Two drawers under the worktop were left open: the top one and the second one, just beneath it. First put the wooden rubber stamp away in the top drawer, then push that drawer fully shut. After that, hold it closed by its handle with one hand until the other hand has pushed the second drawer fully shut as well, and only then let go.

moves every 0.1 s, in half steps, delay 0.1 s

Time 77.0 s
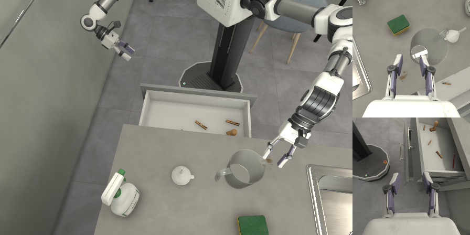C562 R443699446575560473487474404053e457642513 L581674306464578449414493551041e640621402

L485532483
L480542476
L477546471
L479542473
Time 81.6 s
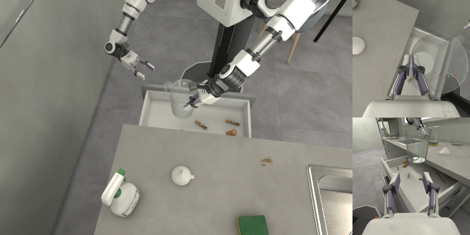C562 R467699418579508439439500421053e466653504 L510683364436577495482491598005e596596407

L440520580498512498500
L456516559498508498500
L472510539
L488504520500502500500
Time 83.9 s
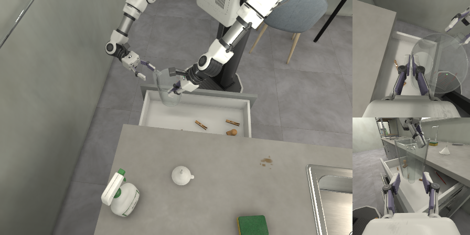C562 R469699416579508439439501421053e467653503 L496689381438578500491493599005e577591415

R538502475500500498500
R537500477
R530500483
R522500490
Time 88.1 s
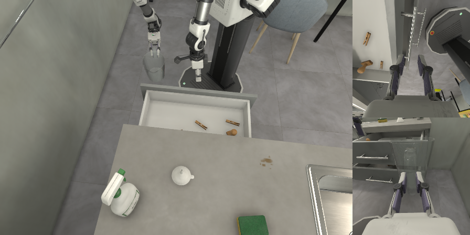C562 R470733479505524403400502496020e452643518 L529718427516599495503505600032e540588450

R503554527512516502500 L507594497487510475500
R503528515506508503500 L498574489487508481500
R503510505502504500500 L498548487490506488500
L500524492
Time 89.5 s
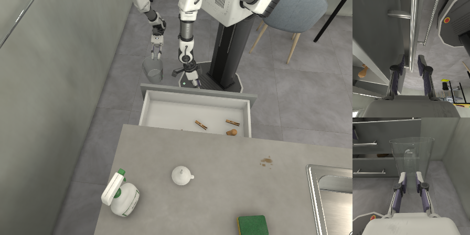C562 R470744484494531405400501507020e452654517 L530738426533593483511514598032e521611453

hold
hold
hold
hold
L506506501
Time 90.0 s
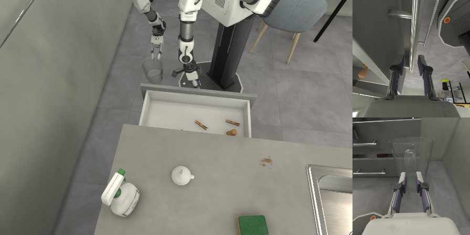C562 R470744484494531405400501507020e453654516 L530738426533593483511514598032e522611453

L509514498
L513526496
L513534494
L513530494
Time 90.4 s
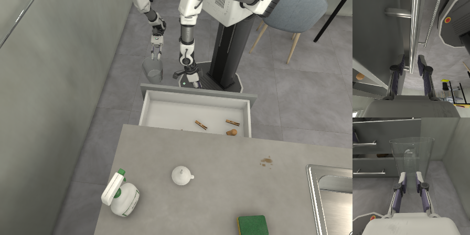C562 R470744484494531405400501507020e453654517 L532742425534593483511514598032e521614450

L511520496
L506510499
hold
hold
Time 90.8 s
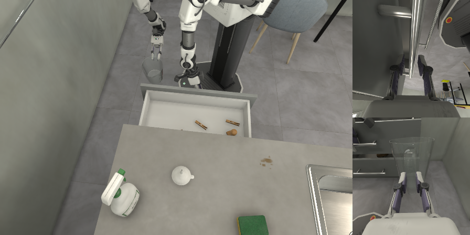C562 R470744483494531405400501507020e453654517 L533746424533593483511514598032e521618446

L502498502498500500468
hold
hold
hold
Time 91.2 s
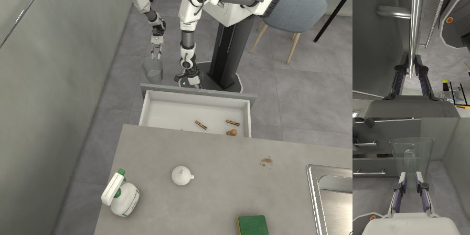C562 R470744484494531405400501507020e453654517 L533746425534593483511514598011e520618447

hold
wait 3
L501498486498500502500
L500498469493502503500
L496498438485502505500
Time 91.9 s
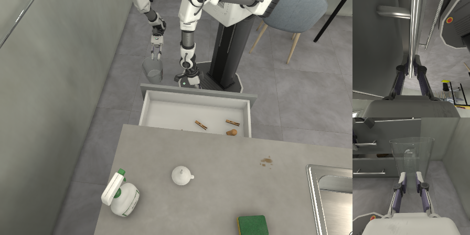C562 R470744484494530405400501507020e453654517 L533746424534593482511515598011e521618446

L492498413476502508500
L490498392470504508500
L490498384468504508500
L489498380466504510500
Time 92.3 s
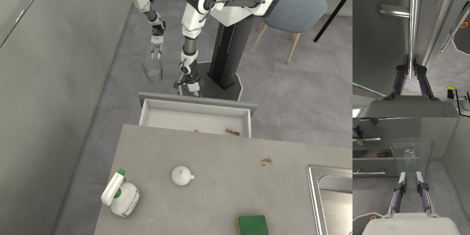C562 R470744484494530405400501507020e453654517 L531746408530591470511528595011e526620436

L488498382467504512500
L489496380465506512500
L489496380466506510500
L489496380466504510500
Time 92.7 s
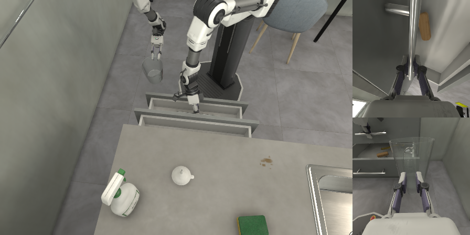C562 R470744484494530405400501507020e453654516 L528746384522584450511549587011e532625423

L488496384468504510500
L491496398472504507500
L494496417478502506500
L496496438487502504500
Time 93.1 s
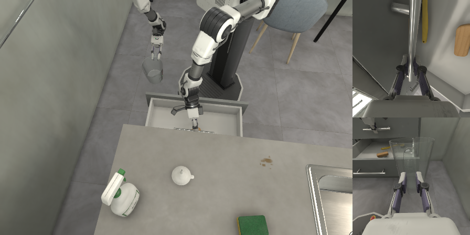C562 R470744483494531405400501507020e453654517 L525746361517573434509566575011e538632414

L497494453491502502500
L499494463
L499494473
L501494486
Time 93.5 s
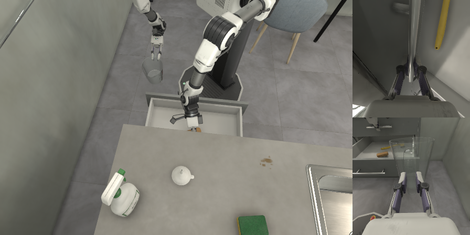C562 R470744483494531405400501507020e453654517 L524746350515570430508570571011e541636410

hold
hold
R502498498
hold
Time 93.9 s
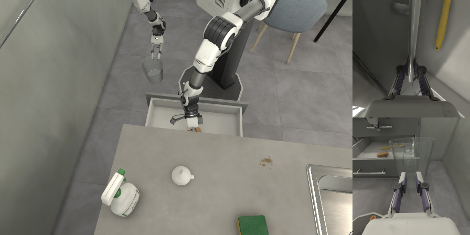C562 R470744484494530405400501507020e453654517 L524746350515570430508570571011e541637410

hold
R502504500
R502510498e500510500 Le502508498
R502516498e500516500 Le506508499
R502520500e500522500 Le508508500
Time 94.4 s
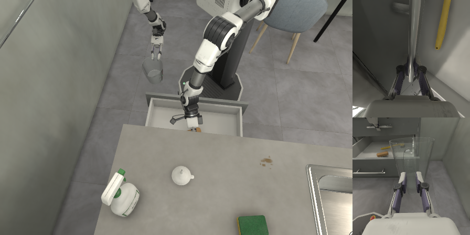C562 R470745484494530405400501507020e453655517 L524746350515570430508570571011e541637410

R502524500e500526502 L501492486e508510500
R502530500e500530502 Le508510500
R502534500e500536500 Le510512500
R502538500e500540500 Le512512500
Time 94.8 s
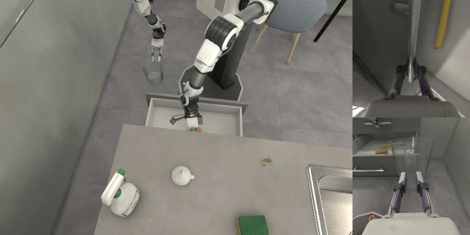C562 R470750484494531405400501507020e453661516 L524746350515570430508570571011e542637411

R502540500e500542500 Le514514501
R502542500e500544500 Le514514501
R502542500e500544502 Le514516503
R502544500e500546502 Le514516503
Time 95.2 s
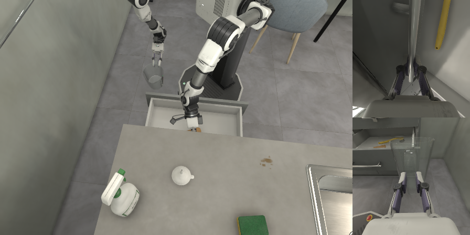C562 R470759484494531405400501507020e453669516 L524746350515570430508570571011e545639412

R502544500e500544502 Le514516503
R502542500e500544502 Le514518503
R502540500e500542500 Le513518505
R502536500e500538500 L501494486e511518504
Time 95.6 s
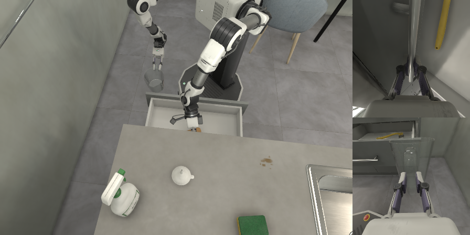C562 R470768484494530405400501507020e453679516 L524746350515570430508569571011e548640413

R502532500e500534502 Le510518502
R502530500e500530502 Le510518502
R502526500e500526502 Le508516502
R502518500e500520502 Le506514501
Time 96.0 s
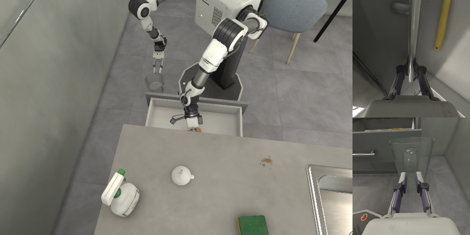C562 R470776484494530405400501507020e453686516 L524746350515570430508569571011e550642414

R502512500
R502508500e500510502 Le500512498
hold
hold
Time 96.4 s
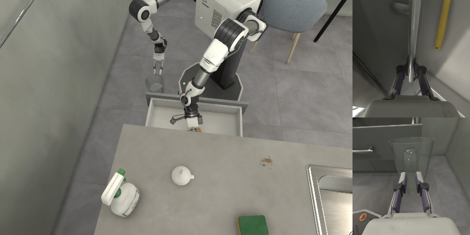C562 R470779484494530405400501507020e453689516 L524746350515570430508569571011e551643415

hold
hold
R500498488
R497498473
R496498458500498500500
